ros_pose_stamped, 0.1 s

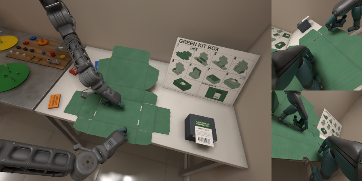R 535 -127 799, 19 33 -93, 45 81 38, 30, tips 16 16 107, 16 78 108, 6 43 74, -10 40 66. L 448 28 799, 0 -1 -100, -100 0 0, 31, tips 15 -16 107, 16 -78 107, 6 -44 74, -10 -40 66. Base. Camera 617 -319 1455, -10 60 -79, 97 24 7
right_pose: {position: {x: 0.5354, y: -0.1267, z: 0.7989}, orientation: {x: 0.247, y: 0.949, z: 0.187, w: 0.049}}
right_gripper: {position: 0.0297}
right_thumb: {thumb_x: 0.0158, thumb_y: 0.0160, thumb_z: 0.1071}
right_index: {index_x: 0.0158, index_y: 0.0780, index_z: 0.1080}
right_middle: {middle_x: 0.0062, middle_y: 0.0433, middle_z: 0.0744}
right_ring: {ring_x: -0.0098, ring_y: 0.0403, ring_z: 0.0660}
left_pose: {position: {x: 0.4480, y: 0.0283, z: 0.7995}, orientation: {x: 0.708, y: -0.706, z: 0.002, w: 0.002}}
left_gripper: {position: 0.0305}
left_thumb: {thumb_x: 0.0155, thumb_y: -0.0155, thumb_z: 0.1071}
left_index: {index_x: 0.0159, index_y: -0.0781, index_z: 0.1075}
left_middle: {middle_x: 0.0062, middle_y: -0.0439, middle_z: 0.0744}
left_ring: {ring_x: -0.0101, ring_y: -0.0402, ring_z: 0.0657}
base: {forward: 0.0000, left: 0.0000, turn_left: 0.000}

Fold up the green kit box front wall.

right_pose: {position: {x: 0.5338, y: -0.1125, z: 0.7958}, orientation: {x: 0.248, y: 0.950, z: 0.186, w: 0.050}}
right_gripper: {position: 0.0299}
right_thumb: {thumb_x: 0.0156, thumb_y: 0.0156, thumb_z: 0.1065}
right_index: {index_x: 0.0157, index_y: 0.0781, index_z: 0.1079}
right_middle: {middle_x: 0.0062, middle_y: 0.0433, middle_z: 0.0741}
right_ring: {ring_x: -0.0095, ring_y: 0.0403, ring_z: 0.0662}
left_pose: {position: {x: 0.4435, y: 0.0321, z: 0.7896}, orientation: {x: 0.710, y: -0.704, z: 0.000, w: -0.001}}
left_gripper: {position: 0.0338}
left_thumb: {thumb_x: 0.0155, thumb_y: -0.0132, thumb_z: 0.1079}
left_index: {index_x: 0.0149, index_y: -0.0799, index_z: 0.1082}
left_middle: {middle_x: 0.0061, middle_y: -0.0432, middle_z: 0.0749}
left_ring: {ring_x: -0.0093, ring_y: -0.0402, ring_z: 0.0658}
base: {forward: 0.0001, left: 0.0000, turn_left: 0.000}
